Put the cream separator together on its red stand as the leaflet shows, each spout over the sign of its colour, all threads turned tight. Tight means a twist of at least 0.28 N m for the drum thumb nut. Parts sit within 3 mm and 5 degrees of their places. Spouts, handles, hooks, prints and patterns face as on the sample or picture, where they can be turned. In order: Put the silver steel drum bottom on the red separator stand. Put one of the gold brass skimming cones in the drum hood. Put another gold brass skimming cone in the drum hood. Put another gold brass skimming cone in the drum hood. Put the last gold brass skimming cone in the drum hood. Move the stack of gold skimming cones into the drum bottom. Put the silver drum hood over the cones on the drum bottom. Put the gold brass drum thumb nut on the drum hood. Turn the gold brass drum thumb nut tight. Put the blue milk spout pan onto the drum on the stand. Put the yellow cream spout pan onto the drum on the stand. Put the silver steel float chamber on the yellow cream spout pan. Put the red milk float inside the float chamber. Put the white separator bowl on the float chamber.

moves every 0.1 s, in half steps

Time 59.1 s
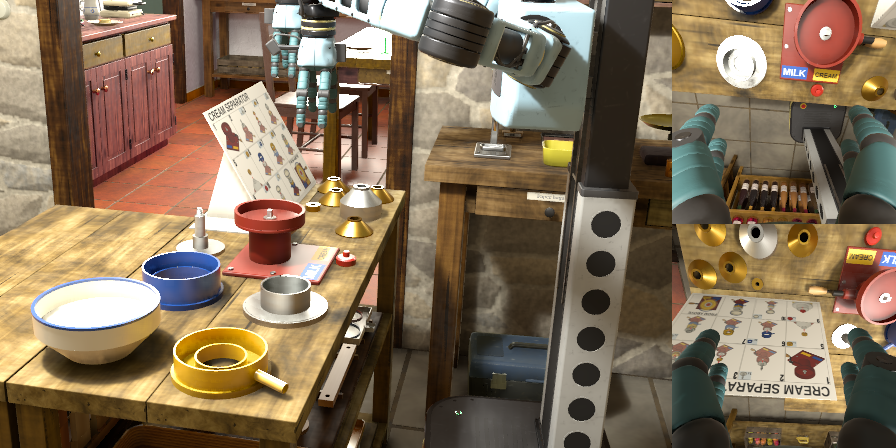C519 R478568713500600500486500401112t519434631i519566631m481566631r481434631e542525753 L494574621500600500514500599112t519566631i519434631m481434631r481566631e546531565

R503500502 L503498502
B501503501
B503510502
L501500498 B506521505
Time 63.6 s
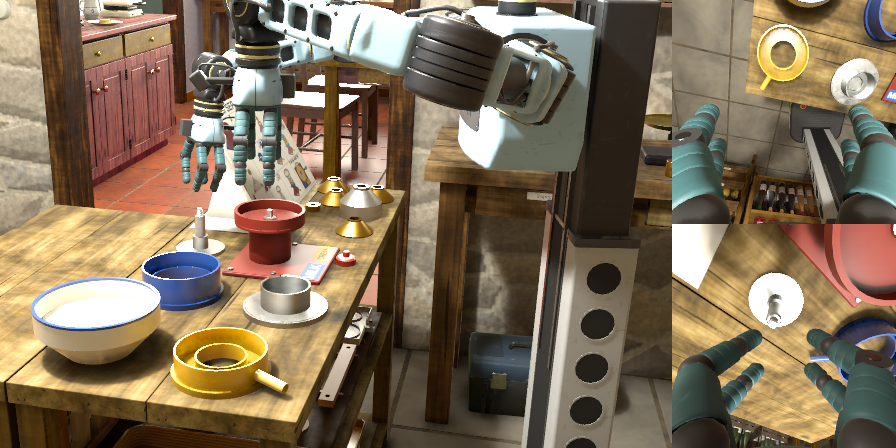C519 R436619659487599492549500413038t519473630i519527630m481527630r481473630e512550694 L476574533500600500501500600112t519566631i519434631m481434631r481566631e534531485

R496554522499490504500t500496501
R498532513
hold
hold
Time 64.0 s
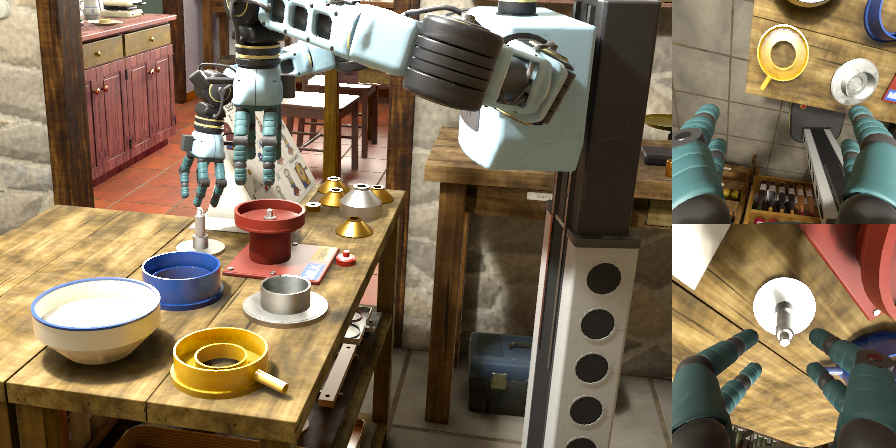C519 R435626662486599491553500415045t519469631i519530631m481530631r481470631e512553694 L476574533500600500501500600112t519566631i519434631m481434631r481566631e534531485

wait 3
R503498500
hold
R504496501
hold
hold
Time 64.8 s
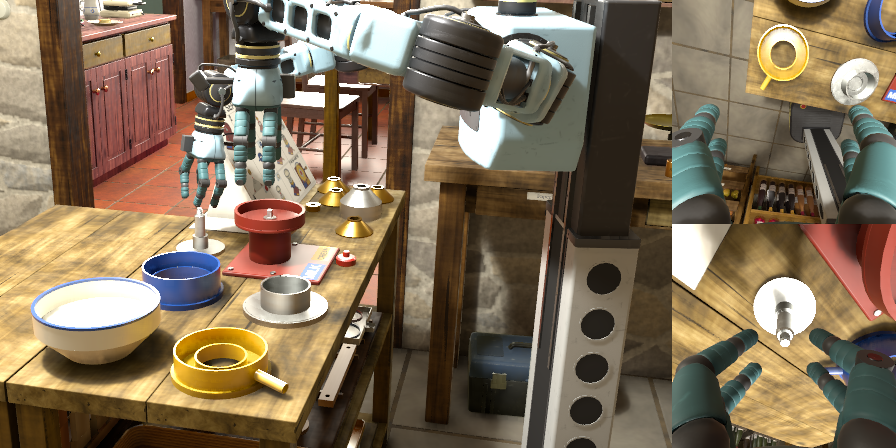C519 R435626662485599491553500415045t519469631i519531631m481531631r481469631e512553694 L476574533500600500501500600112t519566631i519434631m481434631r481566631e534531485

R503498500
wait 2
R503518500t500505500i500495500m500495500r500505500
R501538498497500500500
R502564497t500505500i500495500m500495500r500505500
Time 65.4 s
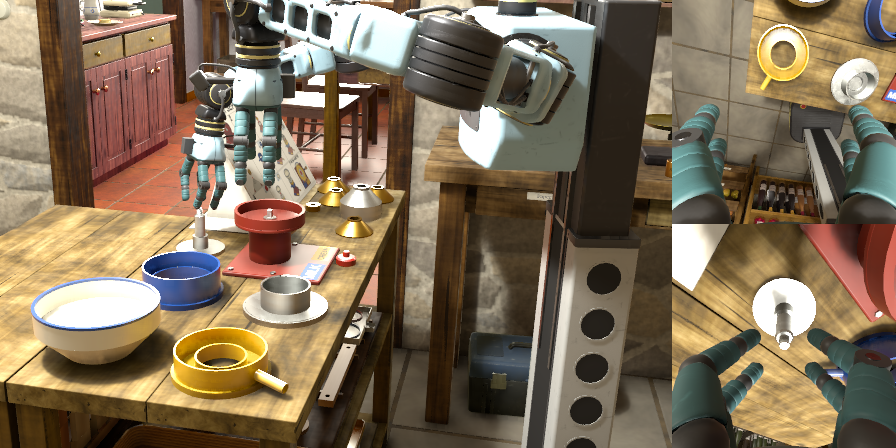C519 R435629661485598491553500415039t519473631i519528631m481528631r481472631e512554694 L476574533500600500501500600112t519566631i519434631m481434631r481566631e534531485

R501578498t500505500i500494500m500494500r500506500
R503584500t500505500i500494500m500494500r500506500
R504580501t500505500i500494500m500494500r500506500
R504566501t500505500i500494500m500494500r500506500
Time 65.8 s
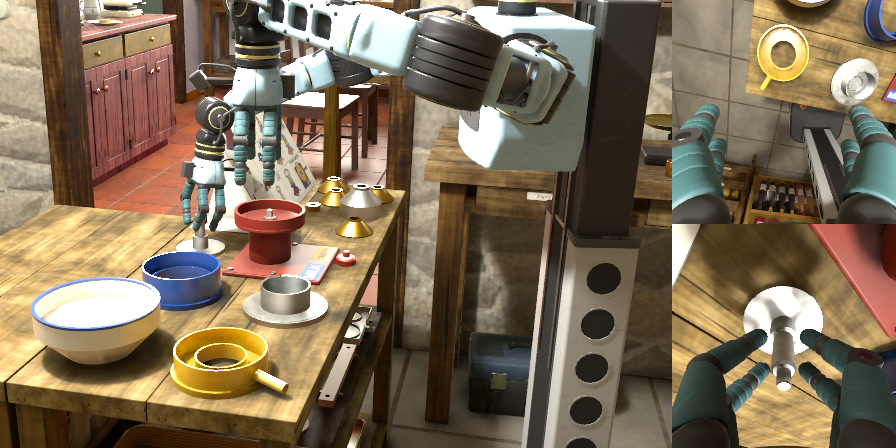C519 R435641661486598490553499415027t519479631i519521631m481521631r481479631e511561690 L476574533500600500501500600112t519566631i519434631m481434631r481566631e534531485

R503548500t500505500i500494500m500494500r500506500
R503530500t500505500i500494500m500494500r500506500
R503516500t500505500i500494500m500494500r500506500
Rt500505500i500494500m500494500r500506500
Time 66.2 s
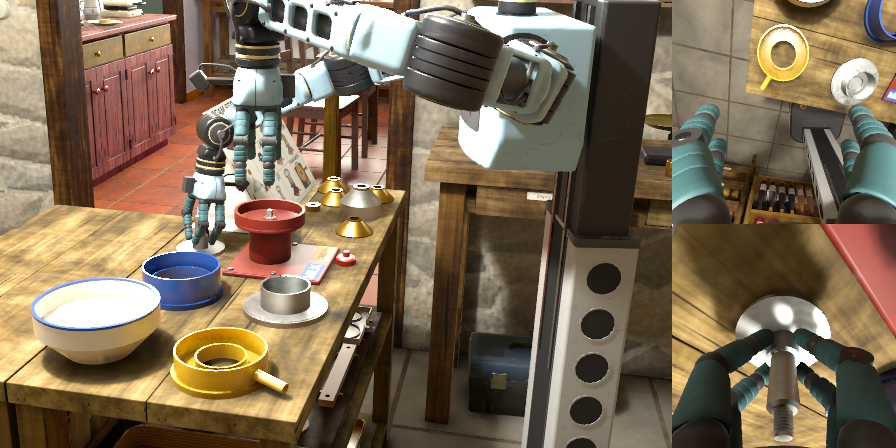C519 R435648661485598490553499415014t519485631i519515631m481515631r481485631e511564687 L476574533500600500501500600112t519566631i519434631m481434631r481566631e534531485

Rt500505500i500494500m500494500r500501500
Rt500501499i500499499m500499499r500502499
Rt500505497i500492496m500492496r500509496
Rt500510496i500485493m500486493r500517493
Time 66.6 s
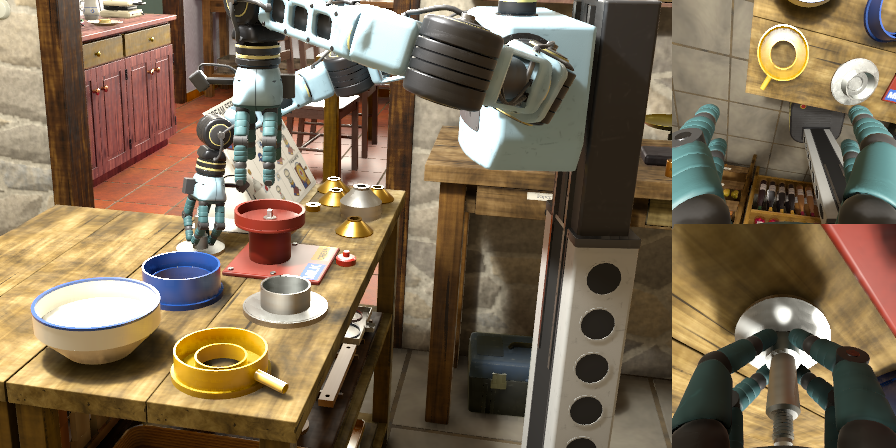C519 R435648661485598490553499415008t519487630i519511631m481512631r481487631e511564687 L476574533500600500501500600112t519566631i519434631m481434631r481566631e534531485

R503496500t500513495i500481491m500481491r500521490
R503490500i500483492
R502482501i500484492m500482491
R502468501
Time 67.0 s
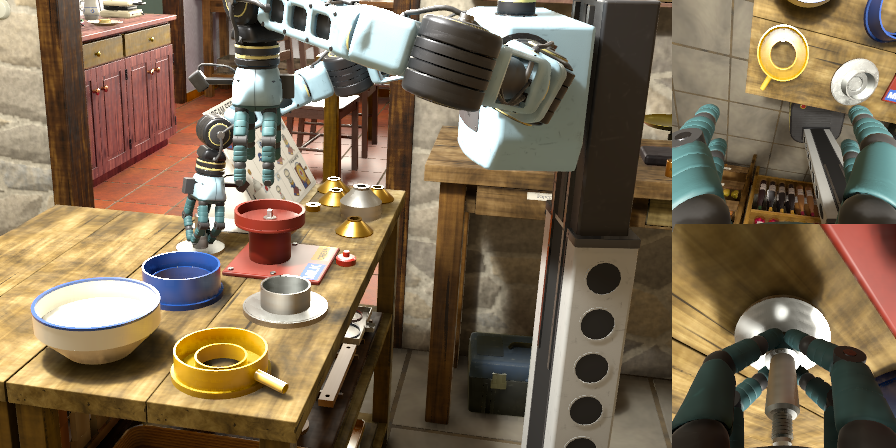C519 R435648661486598490553499415000t520493629i519508630m481510630r481488631e511564687 L475574533500600500501500600112t519566631i519434631m481434631r481566631e534531485

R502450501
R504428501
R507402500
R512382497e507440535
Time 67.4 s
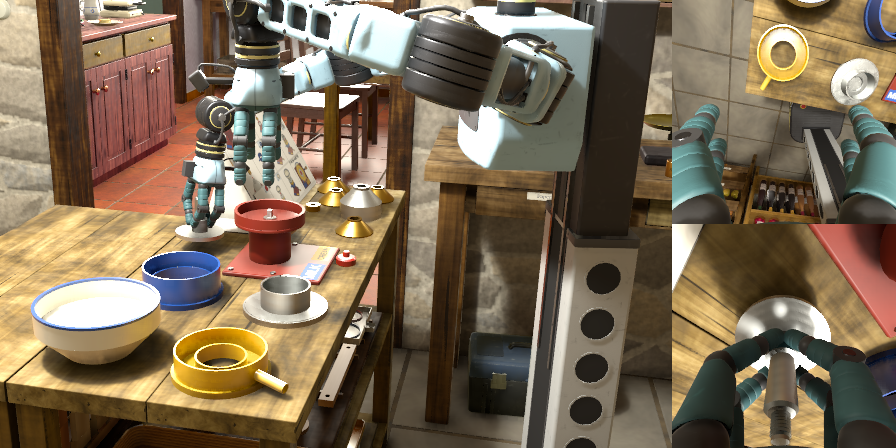C519 R435637661485598490553499415000t520493629i519508630m481510630r481488631e512560691 L475574533500600500501500600112t519566631i519434631m481434631r481566631e534531485

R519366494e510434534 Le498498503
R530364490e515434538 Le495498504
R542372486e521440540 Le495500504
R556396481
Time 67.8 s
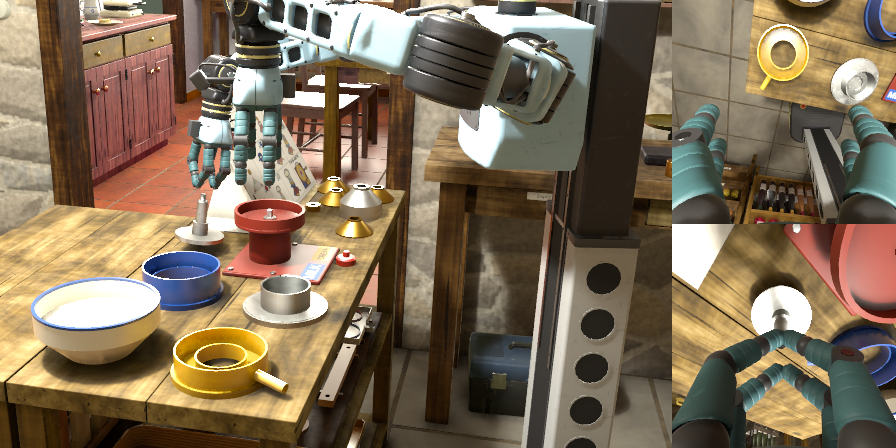C519 R439616659484598490553500415000t519494628i519505628m481504628r481493629e515549699 L476574533500600500501500600112t519566631i519434631m481434631r481566631e534531485

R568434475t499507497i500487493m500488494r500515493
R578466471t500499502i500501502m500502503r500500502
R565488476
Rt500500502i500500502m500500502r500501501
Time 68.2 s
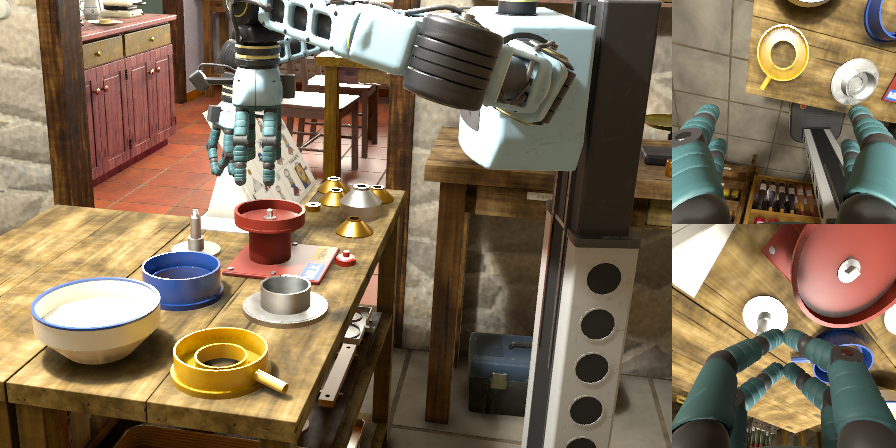C519 R450610655484598490553500415000t519492630i519507630m481507631r481492631e520545705 L476574533500600500501500600112t519566631i519434631m481434631r481566631e534531485

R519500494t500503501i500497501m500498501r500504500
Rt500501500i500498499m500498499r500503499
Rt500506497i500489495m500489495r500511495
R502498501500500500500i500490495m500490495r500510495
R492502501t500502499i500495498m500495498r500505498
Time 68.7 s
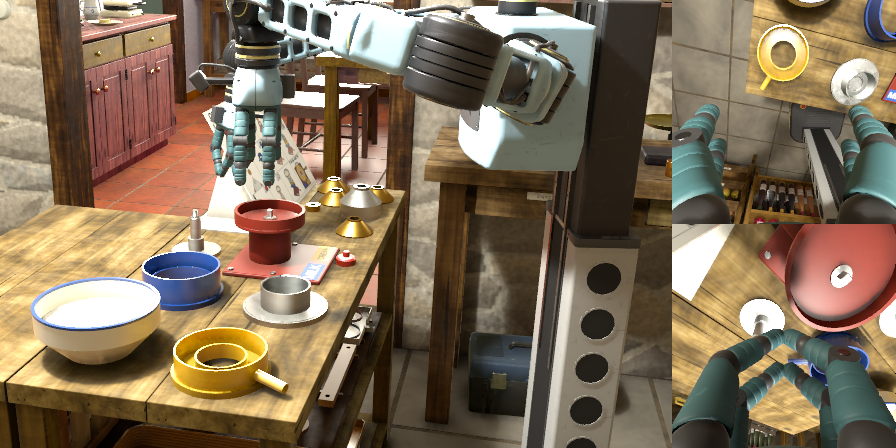C519 R451610655485598490553499415000t519494630i519506631m481506631r481494631e520544706 L476574533500600500501500600112t519566631i519434631m481434631r481566631e534531485

R478506504t500489501i500509500m500509500r500491500
R460524508t500478501i500522501m500522501r500478501
R443544510t500478500i500524500m500524500r500477500
R433564513i500518500
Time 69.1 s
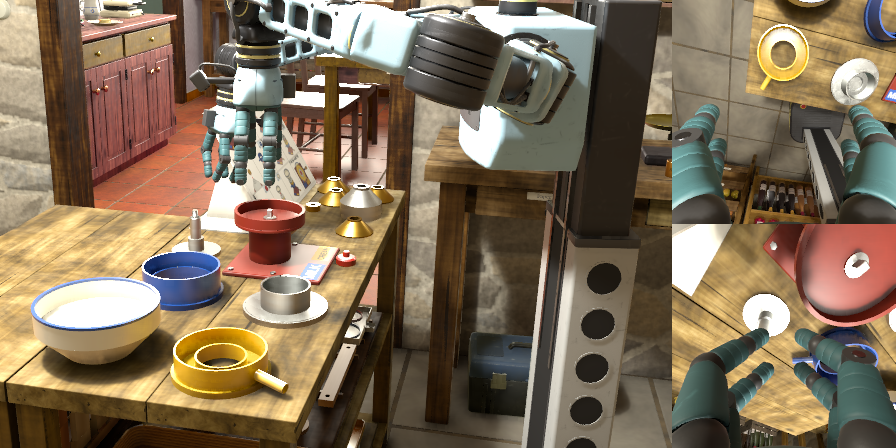C519 R446614656485598490553499415030t519476632i519522632m481522632r481478632e517546702 L476574533500600500501500600112t519566631i519434631m481434631r481566631e534531485

R432572512502500501500
R442568512
R454554509502500501500m500501500
R471534506
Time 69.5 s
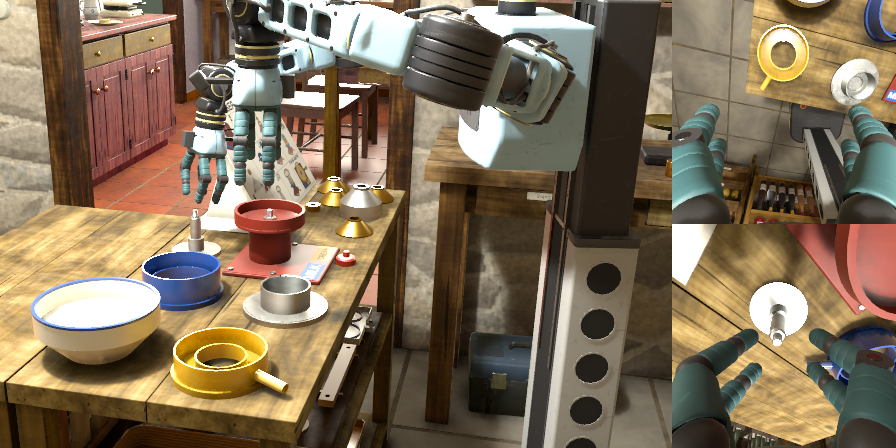C519 R435624658486599490553499415045t519470631i519530631m481531631r481470631e512552693 L475574533500600500501500600112t519566631i519434631m481434631r481566631e534531485

hold
hold
hold
hold
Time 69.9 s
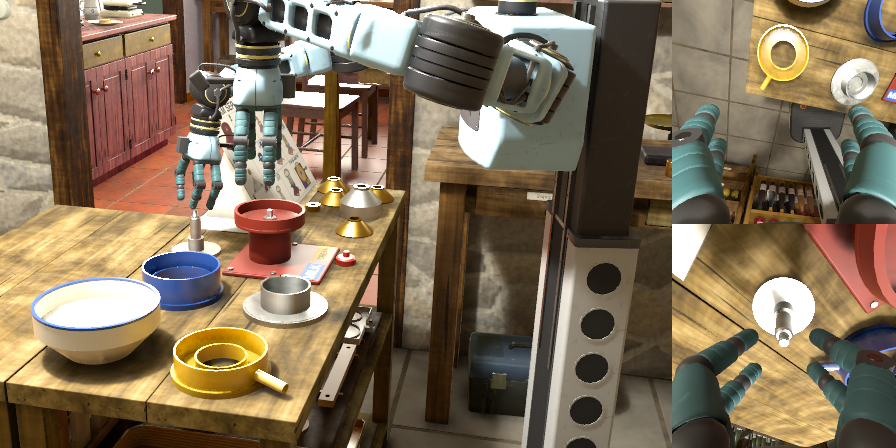C519 R433627658485598491553500415045t519470631i519531631m481531631r481470631e511554691 L476574533500600500501500600112t519566631i519434631m481434631r481566631e534531485

R502518501t500502500i500498500m500498500r500502500
R502538501502500501500t500505500i500495500m500495500r500505500
R502564501
R503578500t500505500i500495500m500495500r500505500
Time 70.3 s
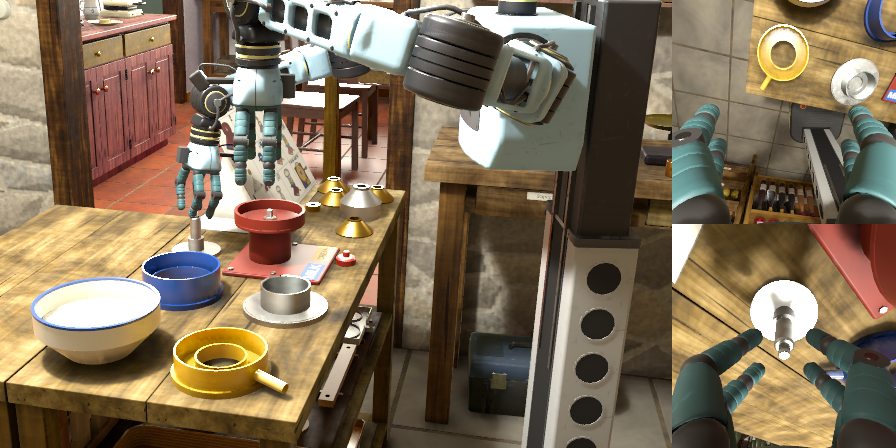C519 R433633658485599491553500415037t519474631i519527631m481527631r481473631e510556690 L476574533500600500501500600112t519566631i519434631m481434631r481566631e534531485

R502584501t500505500i500495500m500495500r500505500
R503580500t500505500i500495500m500495500r500505500
R503566502t500505500i500495500m500495500r500505500
R504548501t500504500i500495500m500495500r500505500
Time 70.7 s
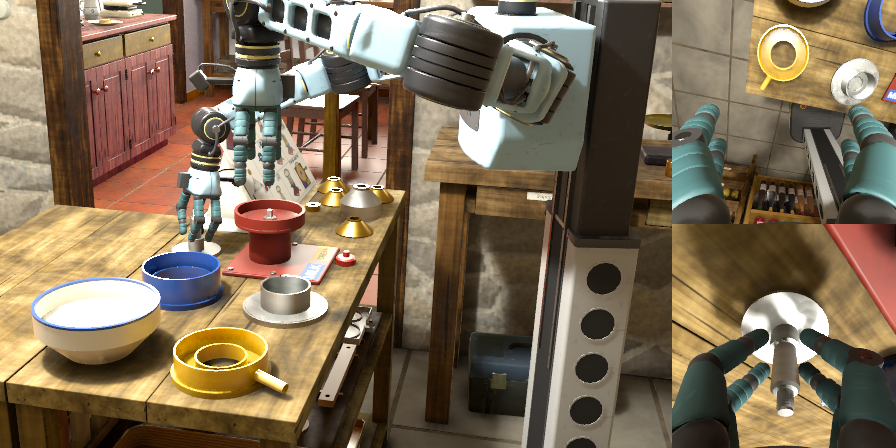C519 R433645658485599491553500415025t519480631i519521631m481521631r481479631e510563685 L476574533500600500501500600112t519566631i519434631m481434631r481566631e534531485

R504530501t500504500i500495500m500495500r500505500
R503516500t500504500i500495500m500495500r500505500
Rt500504500i500495500m500495500r500505500
Rt500504500i500495500m500495500r500505500
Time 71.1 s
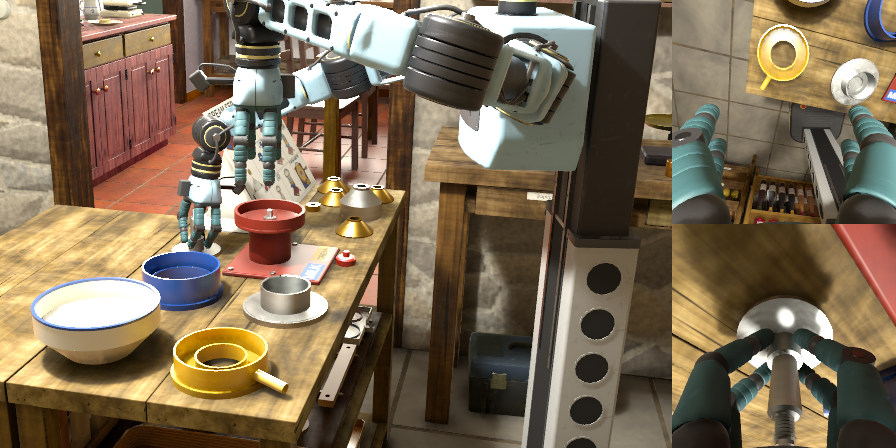C519 R433649658485598491553500415015t519485631i519516631m481516631r481485631e510565683 L476574533500600500501500600112t519566631i519434631m481434631r481566631e534531485

Rt500504500i500495500m500495500r500505500
Rt500504500i500495500m500501500r500505500
Rt500505500i500499500r500499500
R503496502t500505500r500499500
R502490501t500505500
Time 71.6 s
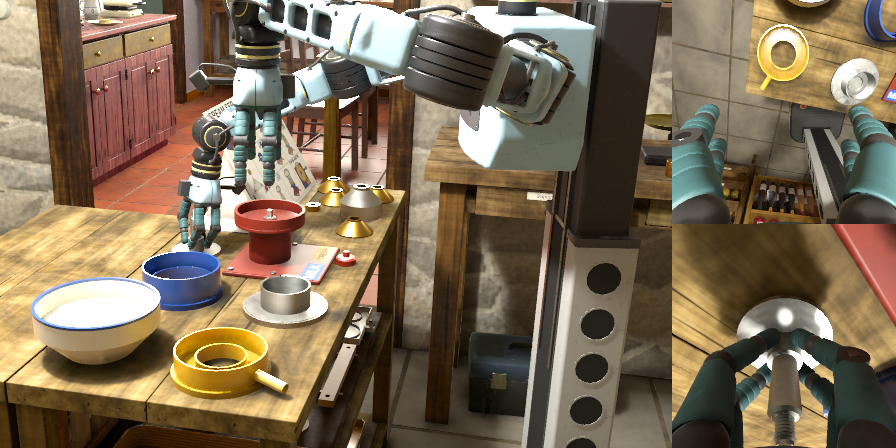C519 R433649658485598491553501415007t519490631i519514632m481516631r481486631e510565683 L476574533500600500501500600112t519566631i519434631m481434631r481566631e534531485

R502484501t500506500
R503470500t499503499i500495499m500496499r500505499
R503454500t499506496i500488495m500488496r500512495
R504432498t499510493i500481491m500481492r500519491
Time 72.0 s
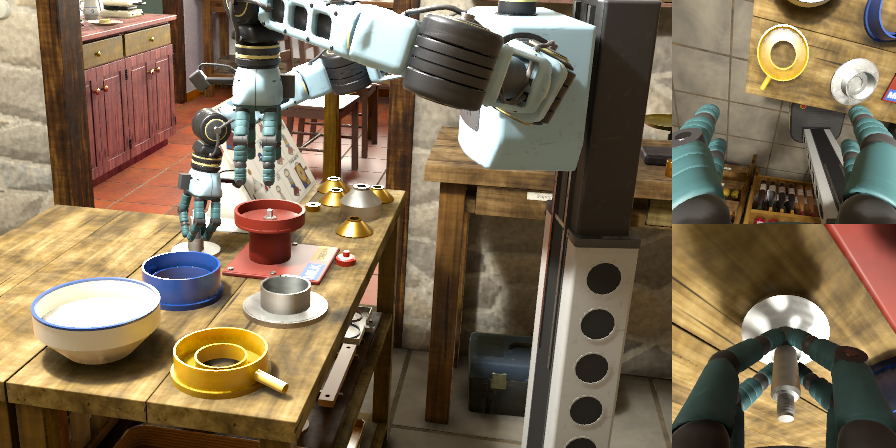C519 R433644658485598491553501415000t519495630i519508630m481511630r481492629e510563685 L476574533500600500501500600112t519566631i519434631m481434631r481566631e534531485

R505412496t500512494i500480490m500481491r500519491
R511392498i500484492m500487494r500513494
R520376497t500509496
R525388496t500500502i500499502m500502503r500498503
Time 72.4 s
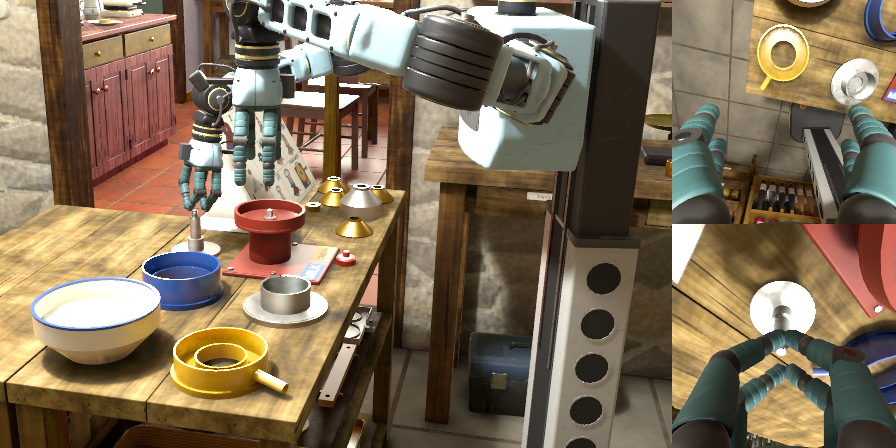C519 R434627657484598491553501415000t519496629i519507629m481507628r481496628e511555691 L476574533500600500501500600112t519566631i519434631m481434631r481566631e534531485

R521426495m500501503
R514464498i500498501m500500502r500500502
Ri500496500m500497501r500502501
Rm500495500
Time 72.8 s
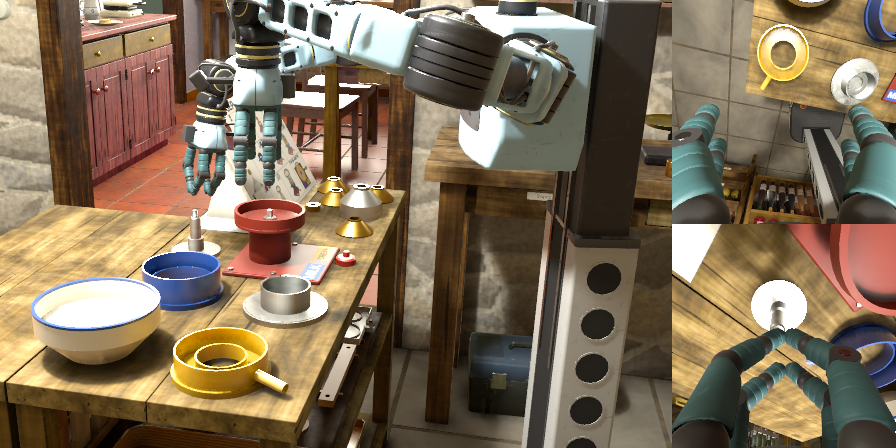C519 R436620657485598491553501415000t519494632i519508632m481508631r481494631e513551695 L476574533500600500501500600112t519566631i519434631m481434631r481566631e534531485

Rt500505498i500493497m500495498r500504498
Rr500505498
R500504500501500498500t500501499i500497498m500499498r500501498
R496510502504500495500t500491500i500507499m500508500r500491500
R493516502505500494500t500482500i500516500m500516500r500482500
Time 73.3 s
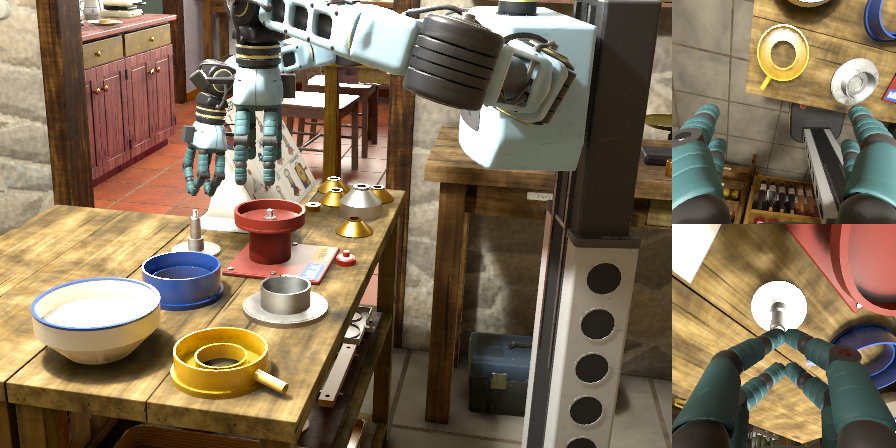C519 R436621657486599492553501415000t519493631i519508631m481509631r481493631e512551694 L476574533500600500501500600112t519566631i519434631m481434631r481566631e534531485

R490520503504500491500t500481500i500518500m500517501r500481501
R490520503504500491500m500513500
R492520501504500491500r500493500
R492520501506500492500
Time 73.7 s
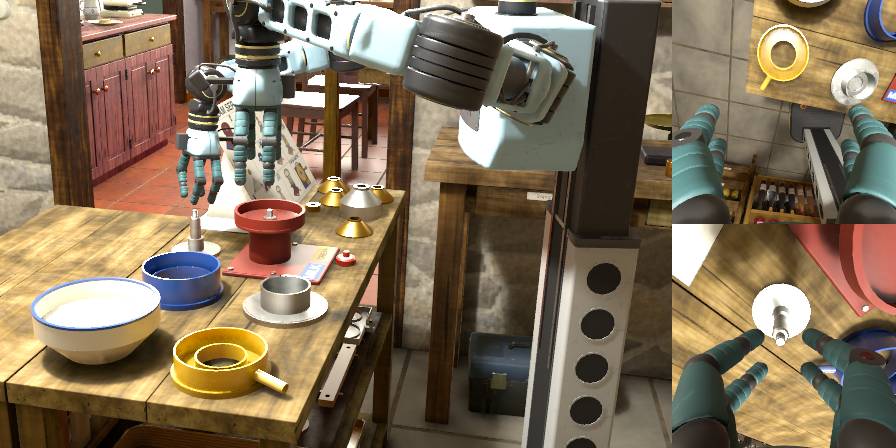C519 R434624657491599494553500415034t519474631i519525631m481525631r481475632e509553688 L476574533500600500501500600112t519566631i519434631m481434631r481566631e534531485

R492522501506500492500m500501500
R494528501505500494500
R497536500
R502550501
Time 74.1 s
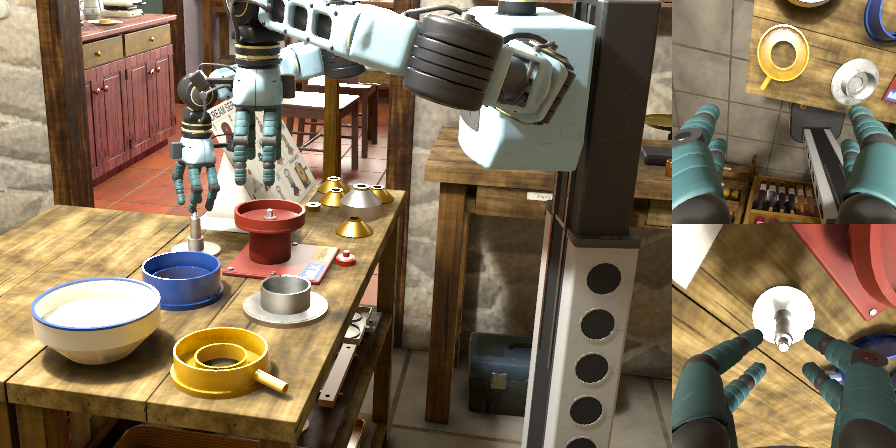C519 R433629657495600497553500415036t519474631i519526631m481526631r481474631e507556682 L476574533500600500501500600112t519566631i519434631m481434631r481566631e534531485

R503562502
R503570502
R503570502
R503560500
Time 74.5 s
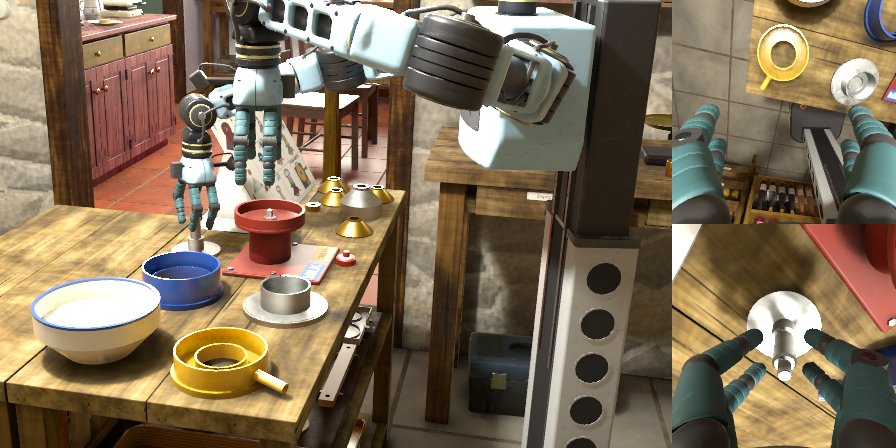C519 R433639658496600497553499415036t519474631i519526631m481526631r481474631e507561677 L476574533500600500501500600112t519566631i519434631m481434631r481566631e534531485

R504546501
R503530500
R504516501
hold
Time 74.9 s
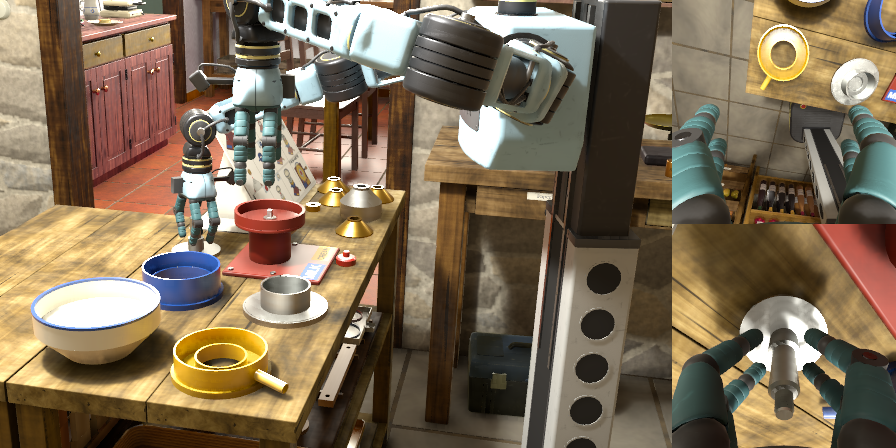C519 R433646658496600497553500415036t519474631i519526631m481526631r481474631e507565673 L476574533500600500501500600112t519566631i519434631m481434631r481566631e534531485

hold
hold
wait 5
R506506502t500506500i500494500m500495500r500506500
R506514502
